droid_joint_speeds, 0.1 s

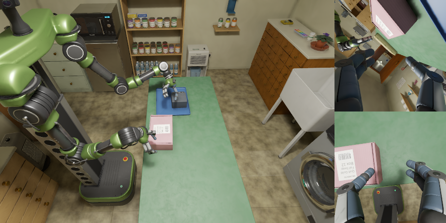R joints 1 -4 129 40 -94 96, 502 -160 1001, 46 -1 -89, -6 -100 -2, 70, tips 0 -44 145, 12 43 147, -12 43 147. L joints 22 23 84 45 -88 -139, 615 225 1017, -2 -93 -37, 77 22 -60, 69, tips 0 44 146, 12 -42 146, -12 -43 147. Torso joints 667. Base. Camera 577 -684 1870, 1 67 -74, 100 -2 -1

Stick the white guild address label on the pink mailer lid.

[0.00, 0.00, 0.00, 0.00, 0.00, 0.00, 0.44, 0.000, 0.000, 0.000, 0.000, 0.000, 0.000, 0.000, 0.000, 0.000, -0.01, -0.02, 0.04, 0.00, -0.01, 0.02, 0.45, 0.000, 0.000, 0.000, 0.000, 0.000, 0.000, 0.000, 0.000, 0.000, 0.000, 0.000, 0.000, 0.00]
